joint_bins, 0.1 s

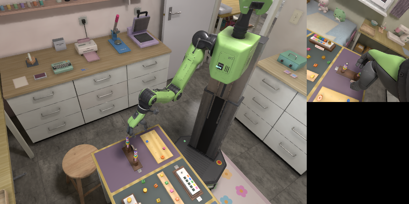R joints 27 7 98 -100 27, 565 -214 1021, -14 19 -97, 88 -43 -21, 55, tips 15 11 125, 24 81 125, 6 81 125, -10 40 66. Torso joints 832. Base. Camera 1085 235 1925, -58 -41 -70, -62 79 5

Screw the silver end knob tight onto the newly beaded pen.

128 128 128 128 128 146 128 128 128 128 128 128 128 128 128 128 128 128 128 128 128 128
